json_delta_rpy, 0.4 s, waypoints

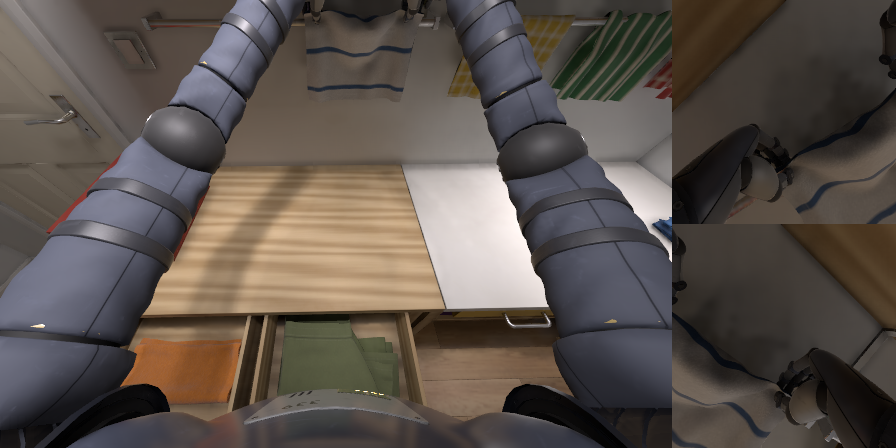R 831 -166 622, 61 0 -79, 79 1 61, 1, tips 16 41 122, 21 56 124, 4 58 124, -13 59 121, -28 57 109. L 829 46 619, 61 0 -79, -79 -1 -61, 1, tips 16 -40 121, 21 -56 124, 4 -58 124, -12 -57 121, -28 -57 109. Base. Head 0 52. Camera 125 0 732, 62 0 -79, 0 -100 0

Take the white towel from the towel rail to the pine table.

{"right": {"position": {"x": -1.3, "y": -0.3, "z": 2.7}, "grip": 0.00, "thumb": {"thumb_x": 0.0, "thumb_y": 3.8, "thumb_z": -1.2}, "index": {"index_x": -1.0, "index_y": -4.0, "index_z": -1.0}, "middle": {"middle_x": 0.0, "middle_y": -2.0, "middle_z": -1.0}, "ring": {"ring_x": 0.0, "ring_y": -0.2, "ring_z": -0.1}, "little": {"little_x": 0.0, "little_y": -1.0, "little_z": 0.0}}, "left": {"position": {"x": -2.6, "y": 0.8, "z": 2.3}, "rotation": {"roll": 0.0, "pitch": 0.1, "yaw": 0.0}, "grip": 0.00, "thumb": {"thumb_x": 0.0, "thumb_y": -4.0, "thumb_z": -1.0}, "index": {"index_x": 0.0, "index_y": 4.0, "index_z": -1.0}, "middle": {"middle_x": 0.0, "middle_y": 1.4, "middle_z": -0.3}, "ring": {"ring_x": 0.0, "ring_y": 0.1, "ring_z": 0.0}, "little": {"little_x": 0.0, "little_y": 1.5, "little_z": 0.0}}}
